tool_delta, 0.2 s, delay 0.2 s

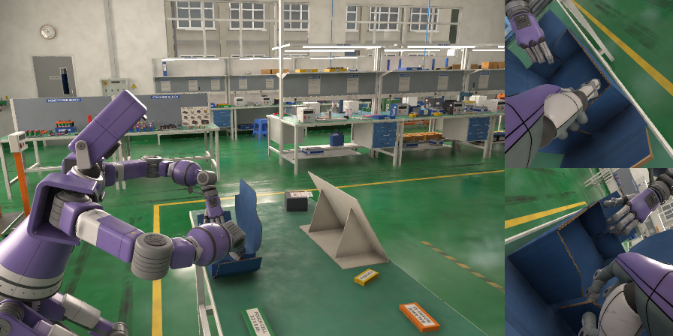R -52 652 1200, 37 90 23, -35 -10 93, 0, tips 17 36 106, 22 50 107, 6 45 62, -10 43 56. L -172 631 1458, 7 98 18, -31 -15 94, 0, tips 64 -96 80, 23 -80 104, 5 -83 111, -13 -78 106. Base. Camera 691, 0 24 97, 100 2 0

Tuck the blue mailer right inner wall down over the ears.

R500500501500500500505t500494500i497508500m500500500r500499501 L503500507497500501500t500500499i501497503m500499501r500500500
